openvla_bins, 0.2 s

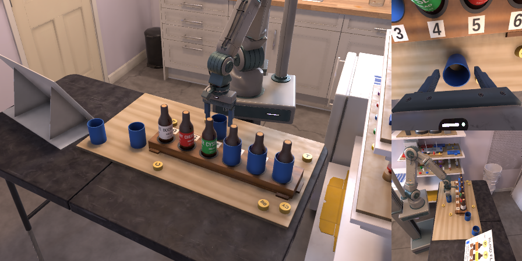R 85 -39 1377, 1 82 58, -87 -27 41, 80. Base. Camera 851, -1 -81 -58

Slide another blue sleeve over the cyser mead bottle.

128 128 128 128 128 128 93 128 128 128
